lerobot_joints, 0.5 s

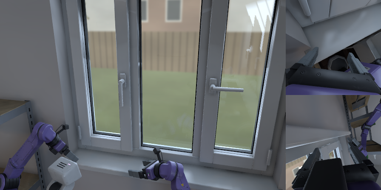R joints 143 77 89 108 124 77 -37, 391 -196 38, 38 86 -34, -91 42 4, 94. L joints 133 46 114 89 67 137 -24, 390 168 48, 40 -39 -83, -59 -80 9, 94. Torso joints 562. Camera -510 -473 728, 91 25 -32, 26 -96 -1
{"right_j1.pos": 142.8, "right_j2.pos": 77.3, "right_j3.pos": 89.4, "right_j4.pos": 108.5, "right_j5.pos": 124.3, "right_j6.pos": 77.3, "right_j7.pos": -36.7, "right_grip.pos": 100, "left_j1.pos": 132.9, "left_j2.pos": 46.0, "left_j3.pos": 114.2, "left_j4.pos": 89.4, "left_j5.pos": 67.3, "left_j6.pos": 137.4, "left_j7.pos": -24.3, "left_grip.pos": 100, "t1.pos": 562.0}

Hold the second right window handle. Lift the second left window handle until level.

{"right_j1.pos": 151.5, "right_j2.pos": 76.0, "right_j3.pos": 90.2, "right_j4.pos": 101.4, "right_j5.pos": 104.2, "right_j6.pos": 88.3, "right_j7.pos": -42.5, "right_grip.pos": 100, "left_j1.pos": 132.0, "left_j2.pos": 40.6, "left_j3.pos": 120.3, "left_j4.pos": 94.5, "left_j5.pos": 60.7, "left_j6.pos": 124.1, "left_j7.pos": -7.2, "left_grip.pos": 100, "t1.pos": 562.0}
